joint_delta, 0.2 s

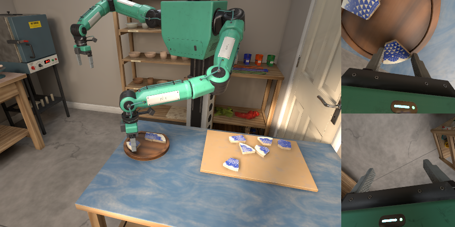R joints 5 104 -24 110 97 -67 15, 421 -573 240, 0 0 -100, 0 100 0, 110. L joints 61 13 -73 60 61 -83 2, 693 77 50, 0 0 -100, 68 73 0, 62. Torso joints 800. Base. Camera 1214 635 611, -72 -50 -48, -56 83 -1

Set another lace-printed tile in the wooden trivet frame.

L499501500502500500500494 B500500500
